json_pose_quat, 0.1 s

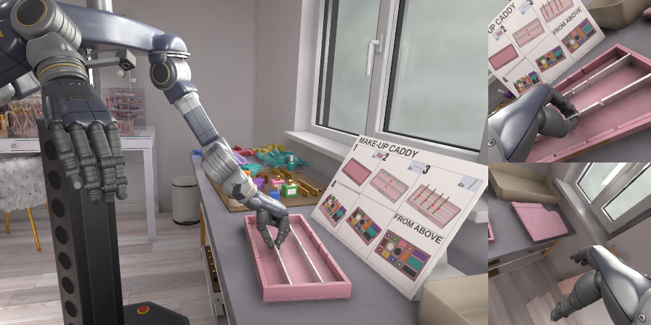R 401 -332 1013, 0 0 -100, 94 -34 0, 96, tips 15 -12 123, 21 106 124, 4 106 125, -13 107 122, -28 104 102. L 521 49 772, 10 3 -99, -80 -59 -10, 0, tips 15 -37 124, 23 -52 126, 6 -53 125, -10 -43 55, -22 -42 51. Base. Camera 762 -610 1143, -43 87 -24, 89 45 2
{"right": {"position": [0.401, -0.332, 1.013], "rotation": [0.002, -0.819, -0.574, -0.001], "gripper": 0.096, "thumb": [0.015, -0.012, 0.123], "index": [0.021, 0.106, 0.124], "middle": [0.004, 0.106, 0.125], "ring": [-0.013, 0.107, 0.122], "little": [-0.028, 0.104, 0.102]}, "left": {"position": [0.521, 0.049, 0.772], "rotation": [0.035, -0.891, 0.450, -0.040], "gripper": 0.000, "thumb": [0.015, -0.037, 0.124], "index": [0.023, -0.052, 0.126], "middle": [0.006, -0.053, 0.125], "ring": [-0.010, -0.043, 0.055], "little": [-0.022, -0.042, 0.051]}, "base": [0.000, 0.000, 0.000]}

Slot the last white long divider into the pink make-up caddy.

{"right": {"position": [0.401, -0.331, 1.013], "rotation": [0.001, -0.819, -0.574, 0.000]}, "left": {"position": [0.521, 0.049, 0.771], "thumb": [0.015, -0.036, 0.124], "middle": [0.006, -0.055, 0.125], "little": [-0.021, -0.042, 0.051]}}
